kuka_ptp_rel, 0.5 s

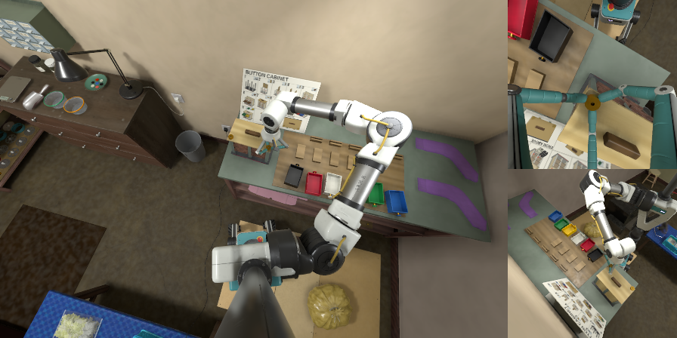R joints 124 36 -128 101 -68 69 165, 520 -123 159, 0 0 -100, 38 93 0, 21, tips 0 -16 166, 15 9 166, -15 8 166. Torso joints 330. Base. Camera 98 -11 1030, 35 -3 -94, -9 -100 0

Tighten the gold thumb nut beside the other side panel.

PTP_REL {A1 -1.37, A2 0.76, A3 1.94, A4 -0.28, A5 -1.05, A6 1.26, A7 -14.29}
GRIP(23.1)
SET_thumb({thumb_x 0.0, thumb_y -9.2, thumb_z 4.3})
SET_index({index_x 11.6, index_y 5.9, index_z 6.1})
SET_middle({middle_x -11.8, middle_y 7.2, middle_z 5.4})
